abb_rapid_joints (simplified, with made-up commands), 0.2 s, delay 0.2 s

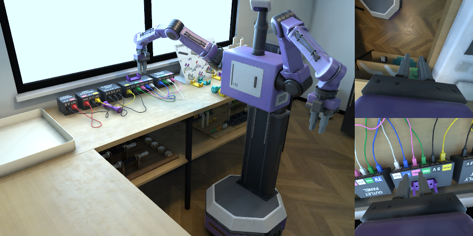R joints 135 33 -74 74 61 -80 22, 250 -747 158, 1 0 -100, 100 1 1, 25. L joints 160 -14 -57 114 49 -82 -41, 330 488 276, 0 0 -100, 0 100 0, 24. Torso joints 681. Base. Camera 1337 915 801, -57 -69 -45, -77 64 0
T_ROB_R: MoveAbsJ [135.4,33.4,-74.1,74.1,60.8,-79.5,21.5], v10, fine, tool0;
T_ROB_R: g_MoveTo 24.7;
T_ROB_L: MoveAbsJ [160.4,-13.6,-57.0,113.7,48.7,-81.5,-41.4], v10, fine, tool0;
T_ROB_L: g_MoveTo 23.7;
Set_torso [681.5];
Set_base [0.0,0.0,0.0];

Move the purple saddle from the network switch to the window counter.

T_ROB_R: MoveAbsJ [133.6,50.7,-71.9,47.2,59.6,-90.7,31.0], v600, fine, tool0;
T_ROB_L: MoveAbsJ [160.3,-13.4,-57.1,113.6,48.7,-81.4,-41.5], v10, fine, tool0;
